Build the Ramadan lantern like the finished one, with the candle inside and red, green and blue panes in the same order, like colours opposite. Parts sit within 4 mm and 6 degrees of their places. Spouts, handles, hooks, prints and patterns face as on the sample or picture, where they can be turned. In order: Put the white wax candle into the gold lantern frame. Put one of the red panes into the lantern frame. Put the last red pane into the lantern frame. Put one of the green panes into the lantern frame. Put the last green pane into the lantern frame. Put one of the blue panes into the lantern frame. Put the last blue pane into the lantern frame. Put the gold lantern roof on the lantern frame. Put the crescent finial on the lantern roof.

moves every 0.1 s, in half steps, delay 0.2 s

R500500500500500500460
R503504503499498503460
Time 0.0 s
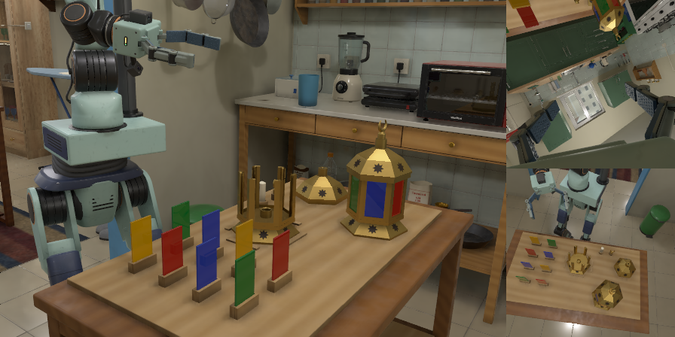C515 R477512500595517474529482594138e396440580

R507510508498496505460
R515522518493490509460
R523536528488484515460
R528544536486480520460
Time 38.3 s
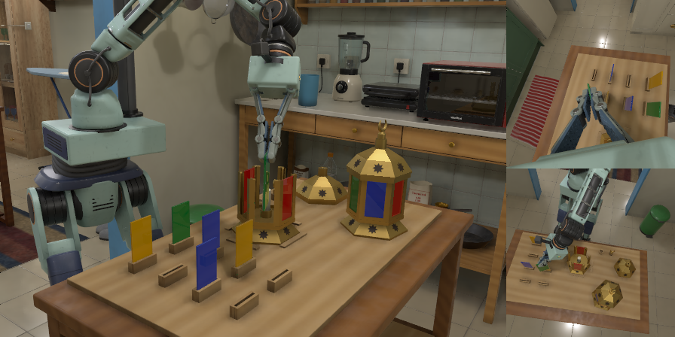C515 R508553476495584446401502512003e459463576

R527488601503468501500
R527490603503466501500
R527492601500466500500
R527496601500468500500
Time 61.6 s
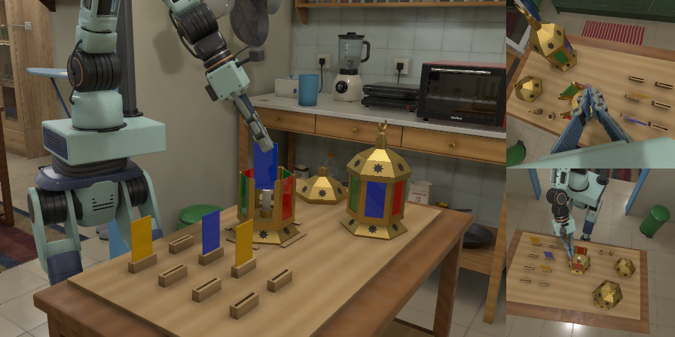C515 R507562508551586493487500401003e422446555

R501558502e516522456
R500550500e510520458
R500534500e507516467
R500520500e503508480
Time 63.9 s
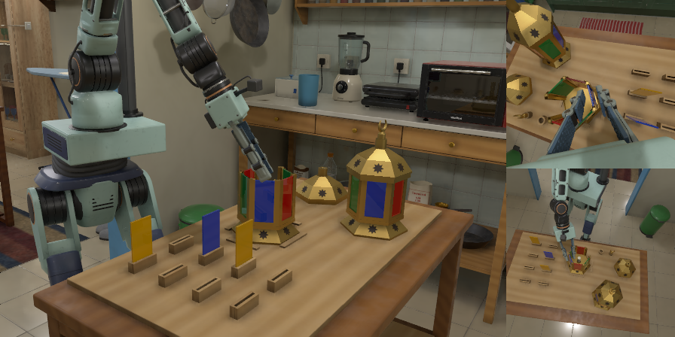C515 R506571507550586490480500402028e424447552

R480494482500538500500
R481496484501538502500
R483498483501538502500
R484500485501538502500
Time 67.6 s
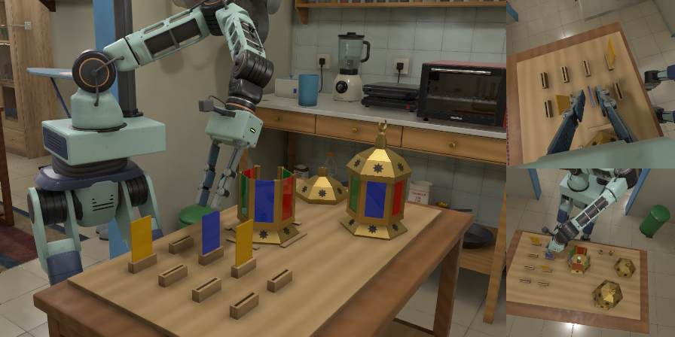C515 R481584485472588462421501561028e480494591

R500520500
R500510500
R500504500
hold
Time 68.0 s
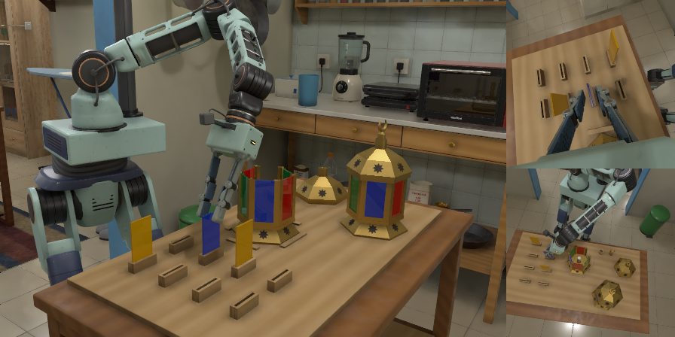C515 R481590486473588462421502561028e481495591

R500500500500500500472
hold
hold
hold
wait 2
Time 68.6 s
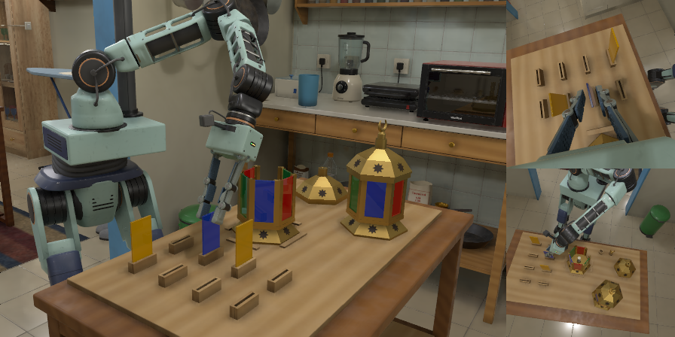C515 R481590486473588462421502561027e481495591

hold
hold
hold
hold
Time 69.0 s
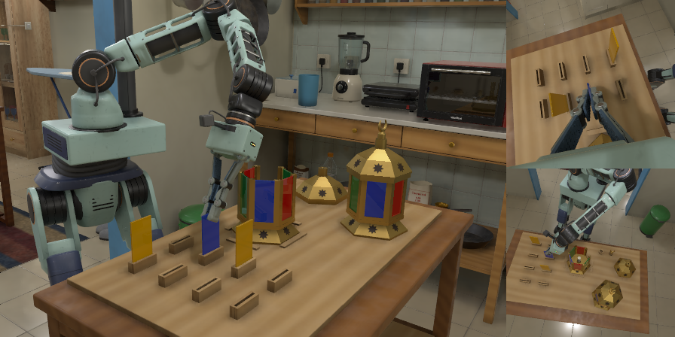C515 R481590486473588462421502561003e481495591

R500486500
R500472500
R501452502500496500500e488478509
R503436501500490500500e482468515
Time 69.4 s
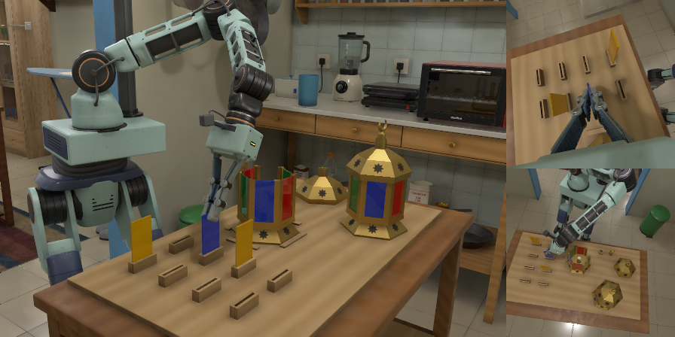C515 R481589486473588462421502561003e481495591

R504434505500478500500
R505446507501468502500
R507454508501462502500
R508458510500462500500
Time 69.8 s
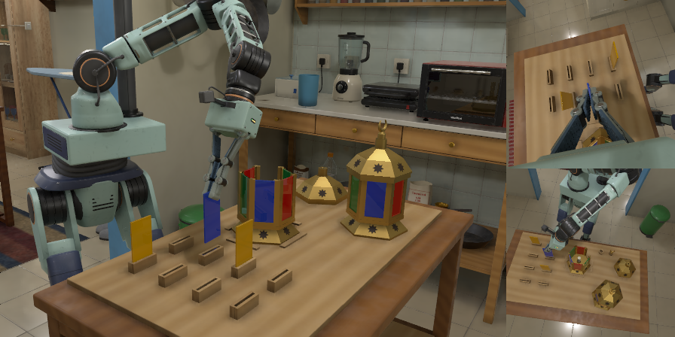C515 R481577486477589460415502553003e476487594

R509460514500462500500
R513460517500462500500
R514464520500464500500
R515468522500462500500
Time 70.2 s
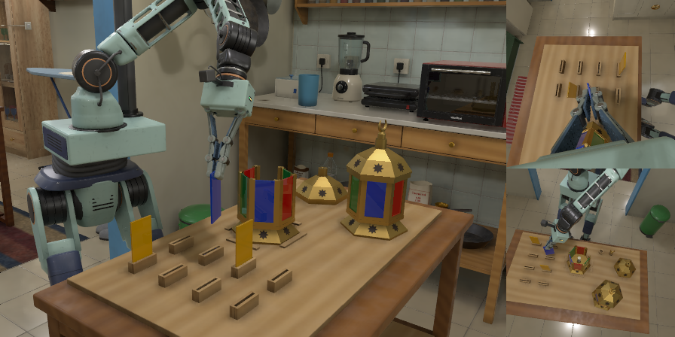C515 R483566489491588454403502523003e463470598

R515470524501462502500
R518470525500462500500
R519474527500462500500
R518478532500462500500
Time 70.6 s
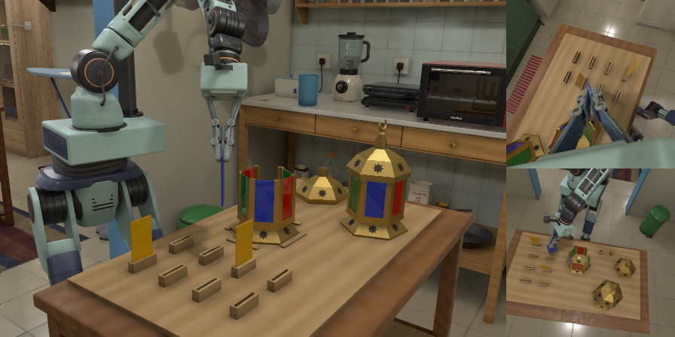C515 R487559494504588453400501494003e450459599

R521478533500462500500e440464494
R521480535500462500500
R521484535500462500500
R521486535500462500500
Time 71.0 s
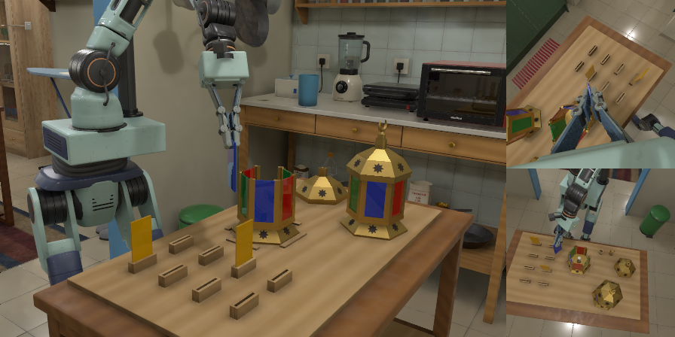C515 R490555500516588455405501470003e440452598

R522486537500462500500
R520490537500462500500
R522492537500460500500
R523492538502460499500
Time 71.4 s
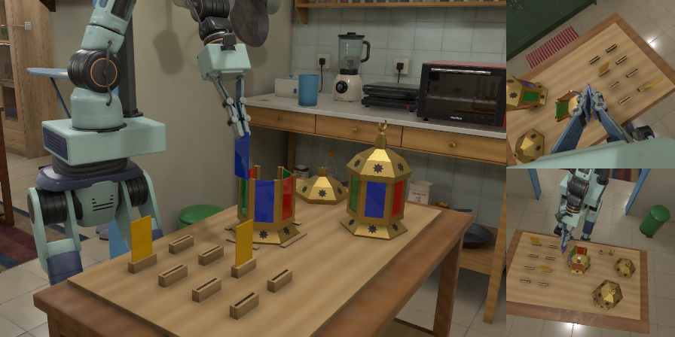C515 R495551509529588462419501441003e424444591

R523494538502462499500
R520494537500464500500
R522496537500462500500
R520498537501462502500
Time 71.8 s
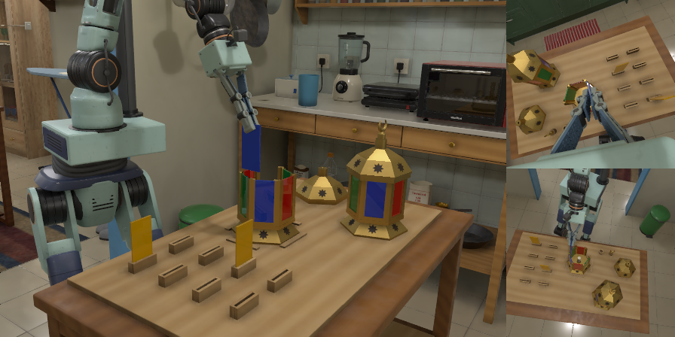C515 R500550517539588472440501420003e415441582

R520498537500462500500
R522500541500462500500
R523502545502464499500
R526502546502466499500
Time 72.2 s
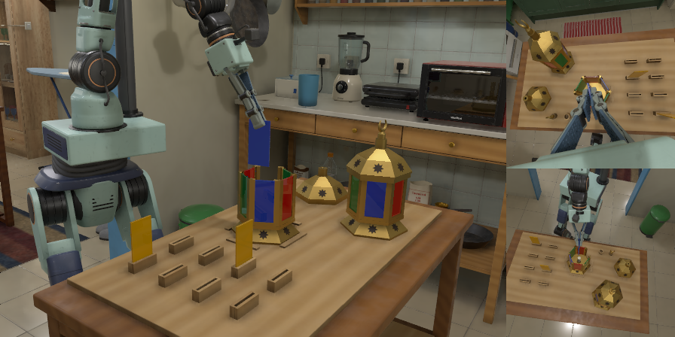C515 R505549525545588483465500406003e413441578

R522500537500478500500
R516500526500490500500
R508500516500496500500
hold
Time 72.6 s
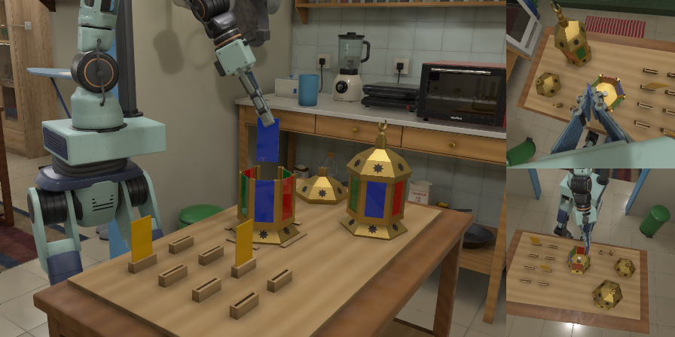C515 R510550534547588493485500401003e415441579

hold
R500500500
hold
hold
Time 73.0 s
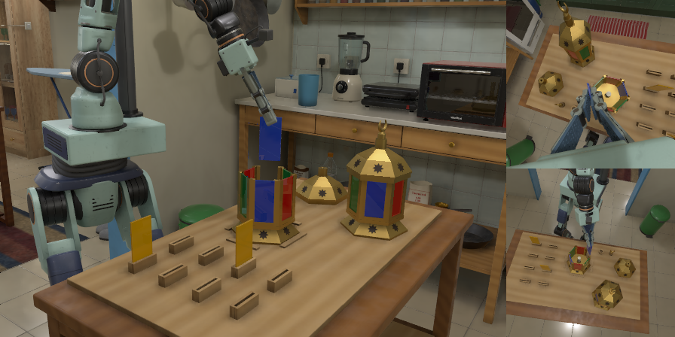C515 R511550535547588494486501401003e415441579

hold
R498510501
R499518503500498500500
R499520503
R498520501
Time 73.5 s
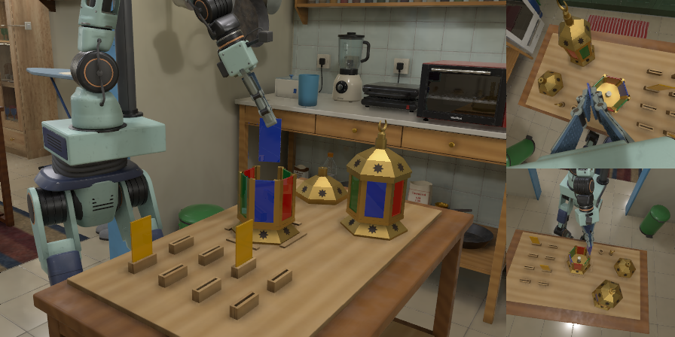C515 R511552535548588494486500401003e416441579

R498526501
R500532500
R502546499e540510509
R501560502e553516504
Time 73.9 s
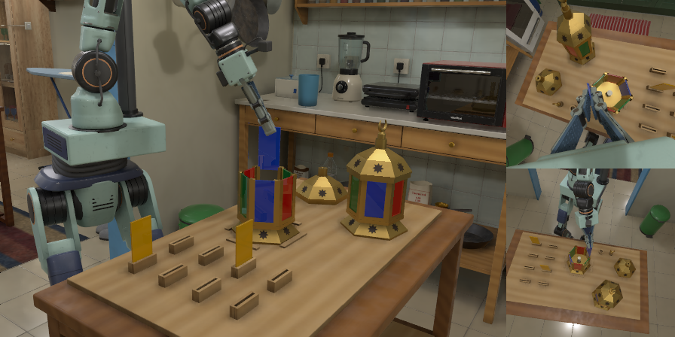C515 R510557535548588494486500401003e420442580

R501568502e554516495
R498568501e553518487
R499562503e548520485
R499552503e539520485
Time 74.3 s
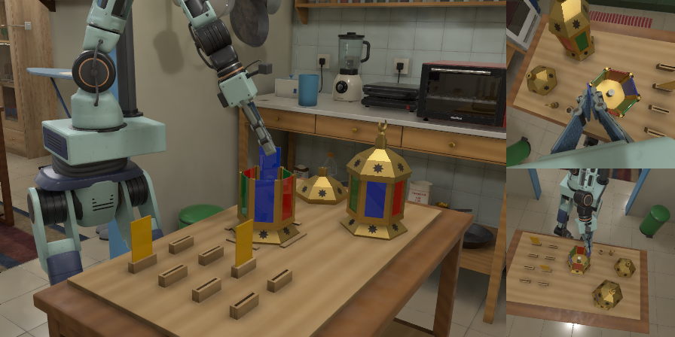C515 R511571535547588493486500401003e432446579

R499538503
R501522502
R501508502
hold
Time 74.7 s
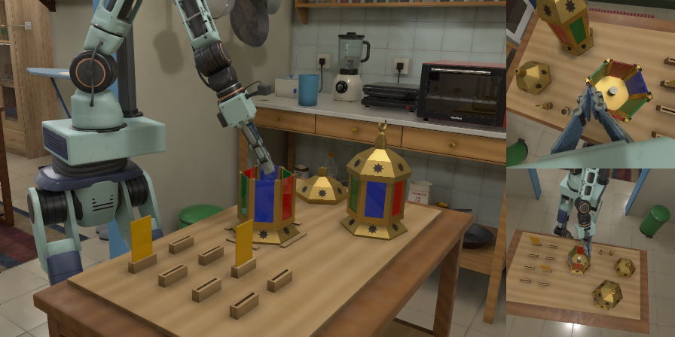C515 R511580535548588493486500401003e439449577

hold
R499502503500500500522
hold
hold
hold
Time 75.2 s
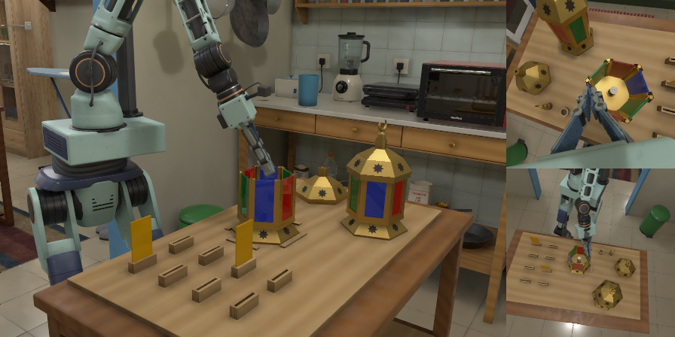C515 R511580536548588493486500401008e439449577

hold
hold
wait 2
R500488500
R503472501500500500522
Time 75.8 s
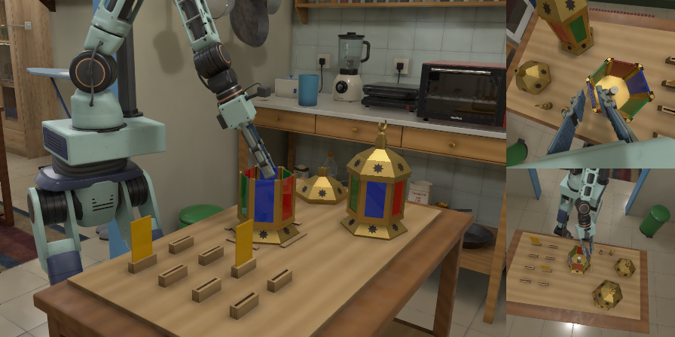C515 R511580536548588493486500401028e439449577

R507456506
R515448518
R536454544500498500500
R555466567500496500500
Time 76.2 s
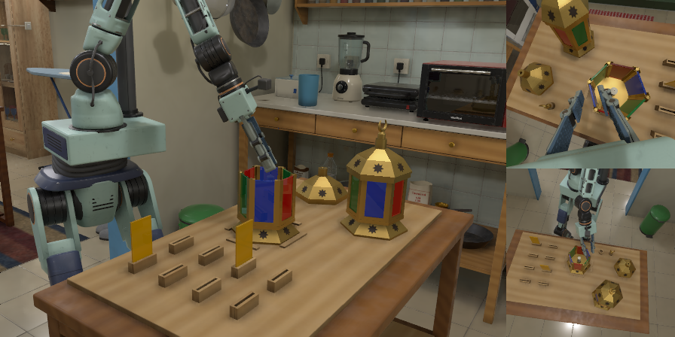C515 R512573537548588493486500401047e432446579

R566482580500496500500
R569490583e524516553
R571496587501496497500e530520557
R571500589
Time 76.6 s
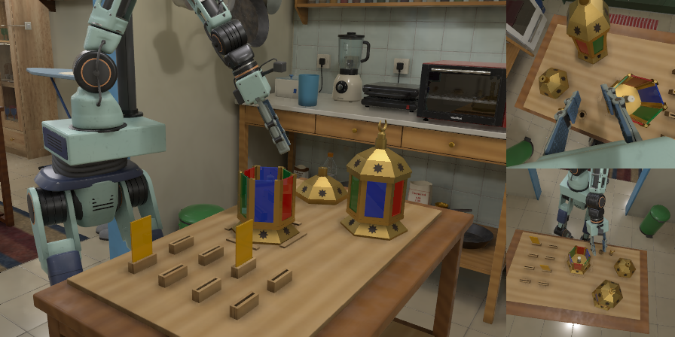C515 R524567552548588495489500401050e434448589

R571508587500496496500
R567516584
R564532581501496497500
R560548576501494497500
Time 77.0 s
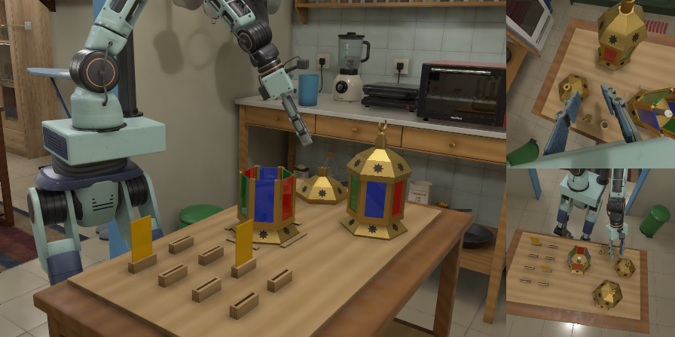C515 R539568570549587496492500400050e442454601

R547564557e550544524
R530570536501498497500
R515556518
R505534502
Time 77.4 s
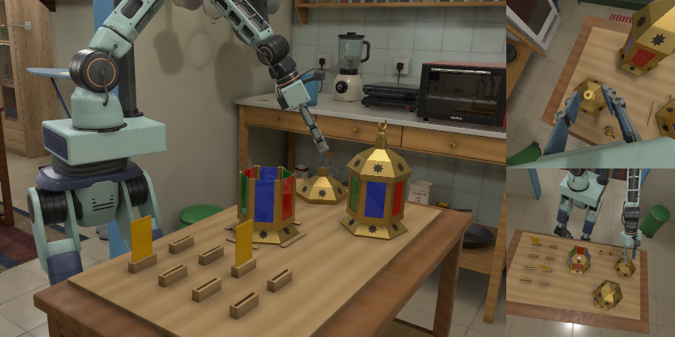C515 R551579585550587498494500400050e453464607

R500516500
hold
hold
hold
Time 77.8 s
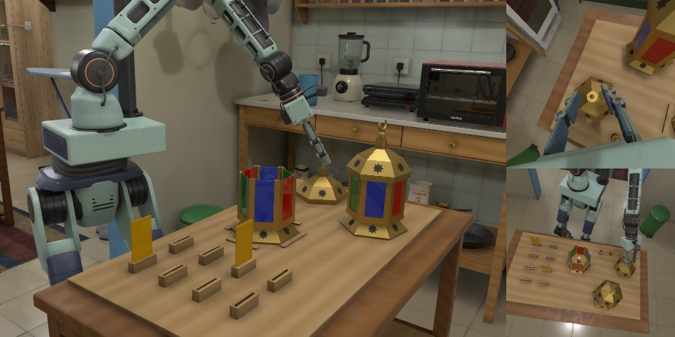C515 R552586587551586498495501400050e456465605

R499500498
hold
hold
hold
R498506501
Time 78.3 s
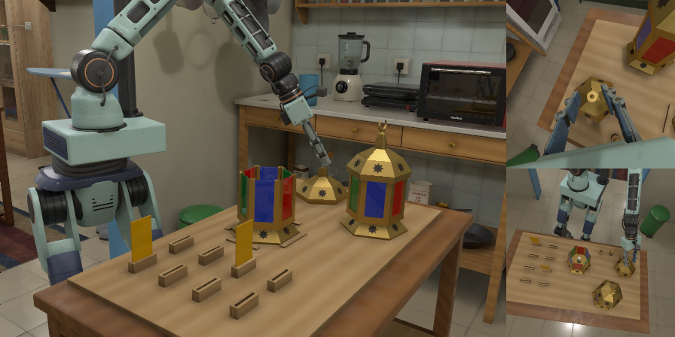C515 R552586586551586498495501400050e456465604

R498514501
R496526501
R496532501500498500500
R498528501
R499518498
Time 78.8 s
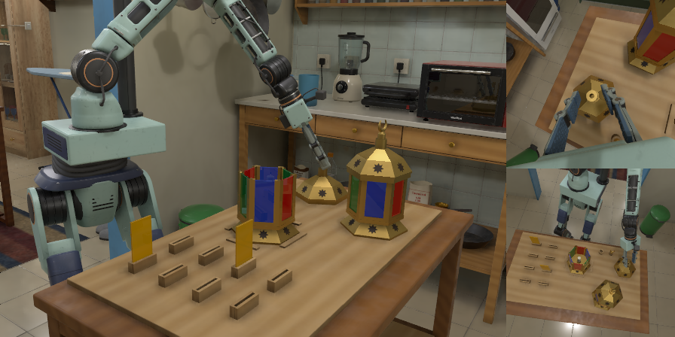C515 R552590587551586498495501400050e458466601

R500508500
hold
hold
R500500500500500500460
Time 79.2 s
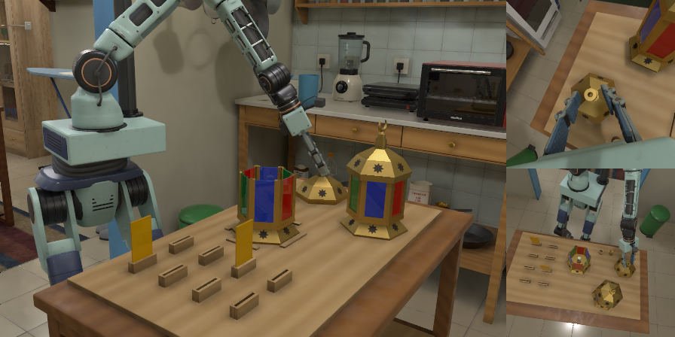C515 R551593586551586498495501400050e460467599

R500500500500500500460
R500500500500500500460
R500500500500500500460
R500500500500500500469
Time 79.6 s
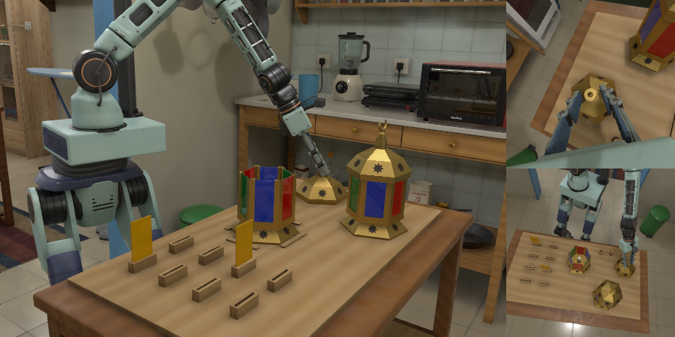C515 R552593586551586498495501400031e460467599

hold
hold
hold
hold
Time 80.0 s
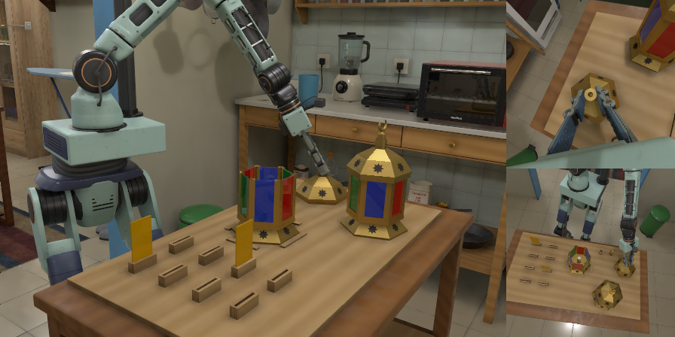C515 R552593586551586498495501400025e460467599

hold
R500488500
R498472501
R496444495
R491420488
R483406472e444464523
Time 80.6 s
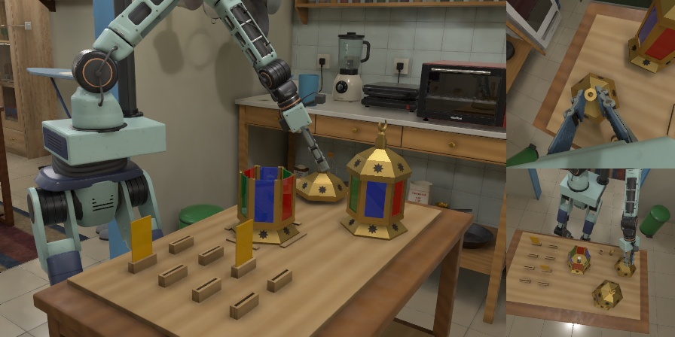C515 R551587586551586498496501400025e456464602

R474406458e443460506
R465414445e444456480
R457428431
R451440420
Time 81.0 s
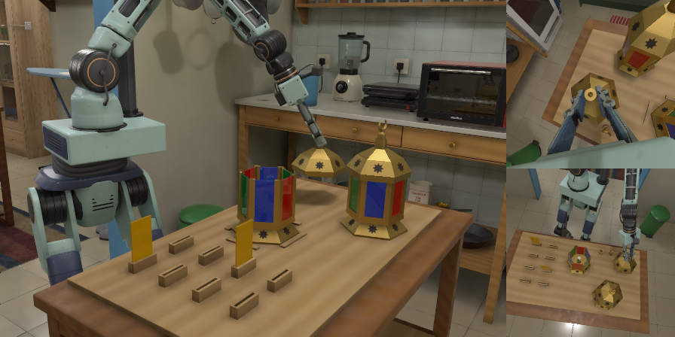C515 R547569580551586499496501400025e447458604

R445452414
R441464411
R441474409
R440482407e468482459
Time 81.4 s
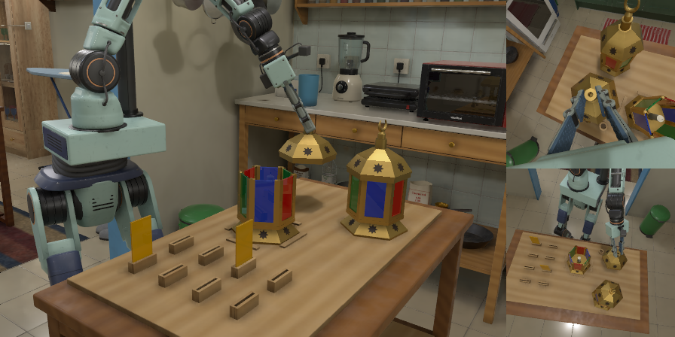C515 R534557560551586499496501400025e432447591

R441488409
R441492409
R441496409
R443498415
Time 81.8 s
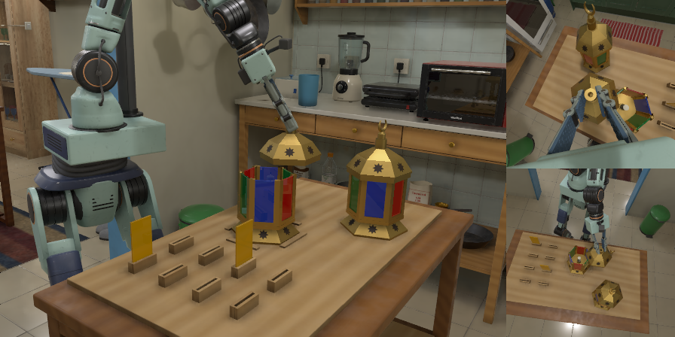C515 R520554540551586499496501400025e426444582

R452500428
R468500448
R480502469
R490500485
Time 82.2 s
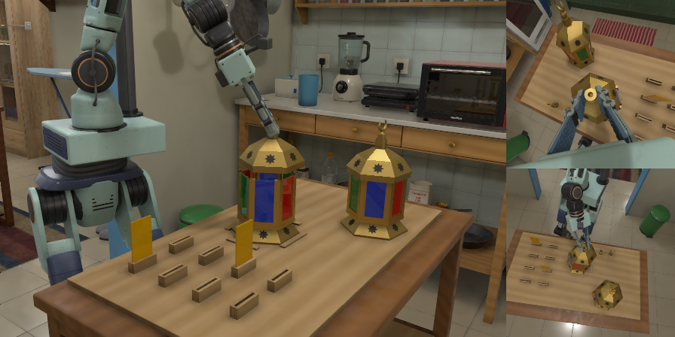C515 R510554524551586499496501400025e424443576

R496500495
hold
hold
hold
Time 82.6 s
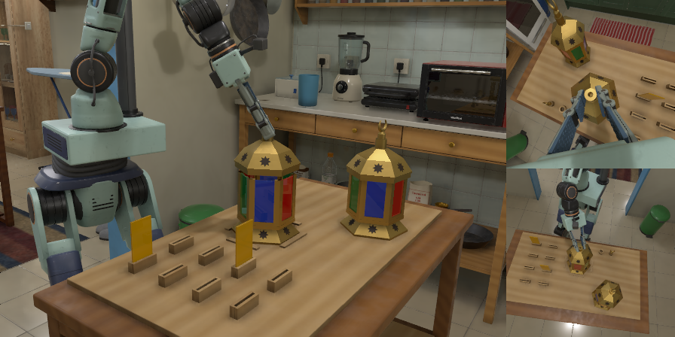C515 R508554522551586498495501400025e424443576

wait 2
R499508498e511504507
R497516499500502500500
R498520501
R498518501
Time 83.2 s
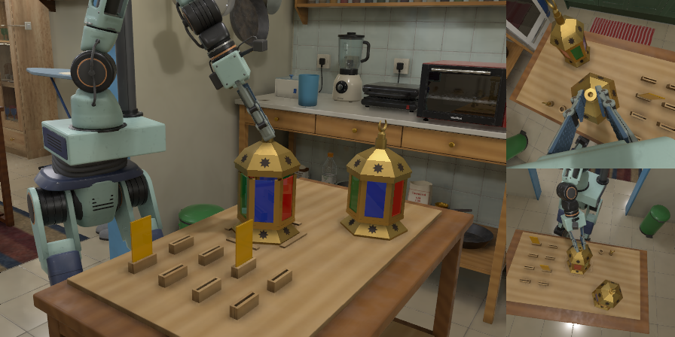C515 R508556522551586498495501400025e426444576

R498518501
R500514500
R500508500
hold
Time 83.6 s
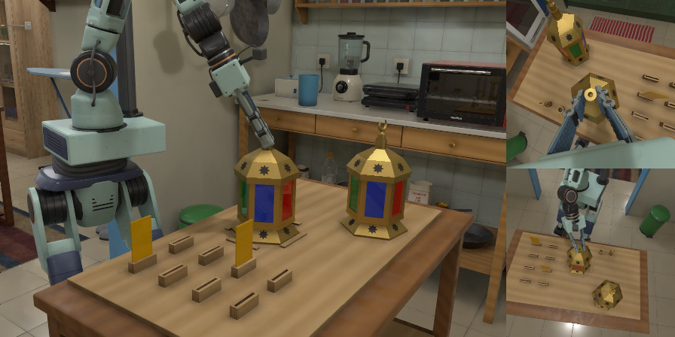C515 R508559522551586498495500400025e428444576

hold
R498504501501500502515
hold
hold
hold
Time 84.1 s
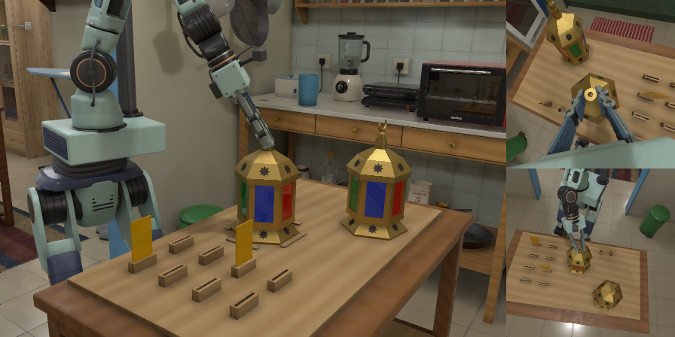C515 R508560522551586498495501400028e429445576

hold
hold
R502488499
R500474500
R501456504500498500500
